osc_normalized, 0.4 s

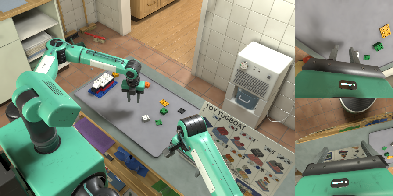R 405 -277 255, 0 0 -100, 0 100 0, 110. L 585 209 88, 0 0 -100, 64 -77 0, 37. Base. Camera -74 -566 1158, 49 50 -72, 72 -69 1

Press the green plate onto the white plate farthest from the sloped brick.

[0.000, -0.002, 0.000, 0.000, 0.000, 0.000, -1.00, 0.130, -0.572, -0.116, 0.003, 0.003, 0.290, 0.34, 0.000, 0.000, 0.000]
